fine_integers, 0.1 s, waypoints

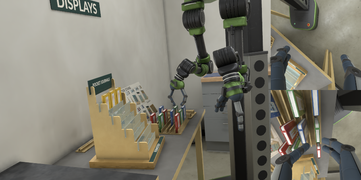R 283 -92 155, 11 20 -97, -84 55 2, 31, tips 0 -25 146, 12 23 147, -12 23 147. L 281 462 206, 0 -26 -97, 0 97 -26, 126, tips 0 75 145, 12 -74 147, -12 -74 147. Base. Camera 793 1304 504, -18 -97 -16, -97 20 -11
28350,-9208,15539,-13977,25832,1856,3099,0,-2478,14560,1152,2327,14669,-1151,2335,14672,28072,46186,20648,-80,31119,-4129,12610,0,7516,14544,1152,-7408,14653,-1151,-7408,14653,0,0,0

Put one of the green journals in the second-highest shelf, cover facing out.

27159,-9709,13950,-13882,25840,2130,3155,0,-2514,14530,1152,2361,14678,-1151,2370,14681,28097,46246,20609,-138,31120,-4045,12610,0,7519,14542,1151,-7410,14652,-1151,-7410,14652,72,49,1
